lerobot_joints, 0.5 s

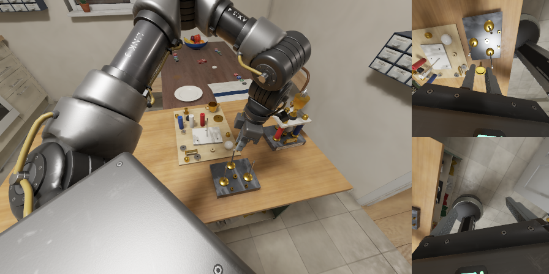R joints 127 39 -128 100 -73 25 145, 527 -352 265, 0 0 -100, 0 -100 0, 110. L joints 121 19 -116 118 -72 24 -55, 437 185 228, -9 15 -98, -85 -53 0, 23. Torso joints 756. Base. Head 41 48. Camera 109 51 631, 51 44 -74, 65 -76 0
{"right_j1.pos": 127.3, "right_j2.pos": 39.4, "right_j3.pos": -128.3, "right_j4.pos": 100.3, "right_j5.pos": -72.6, "right_j6.pos": 25.3, "right_j7.pos": 145.1, "right_grip.pos": 100, "left_j1.pos": 120.5, "left_j2.pos": 19.1, "left_j3.pos": -116.3, "left_j4.pos": 118.1, "left_j5.pos": -71.7, "left_j6.pos": 24.2, "left_j7.pos": -54.6, "left_grip.pos": 21, "t1.pos": 756.5, "forward.pos": 0.0, "left.pos": 0.0, "turn_left.pos": 0.0, "pan.pos": 40.7, "tilt.pos": 47.8}

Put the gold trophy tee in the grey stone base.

{"right_j1.pos": 127.4, "right_j2.pos": 39.6, "right_j3.pos": -128.3, "right_j4.pos": 100.4, "right_j5.pos": -72.6, "right_j6.pos": 25.3, "right_j7.pos": 145.1, "right_grip.pos": 100, "left_j1.pos": 111.1, "left_j2.pos": 13.8, "left_j3.pos": -119.9, "left_j4.pos": 118.0, "left_j5.pos": -67.5, "left_j6.pos": 12.8, "left_j7.pos": -58.3, "left_grip.pos": 15, "t1.pos": 756.4, "forward.pos": 0.0, "left.pos": 0.0, "turn_left.pos": 0.0, "pan.pos": 40.7, "tilt.pos": 47.8}
